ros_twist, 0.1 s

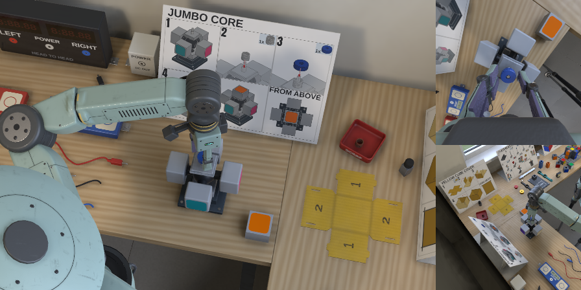R 619 28 925, 0 0 -100, -67 -74 0, 40. Base. Camera 6 -380 2278, 42 25 -87, 54 -84 1

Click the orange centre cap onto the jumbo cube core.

twist: {linear: {x: 0.000, y: 0.000, z: 0.000}, angular: {x: 0.00, y: 0.00, z: 0.00}}
gripper: {position: 0.042}
cmd_vel: {linear: {x: 0.000, y: 0.000}, angular: {z: 0.00}}
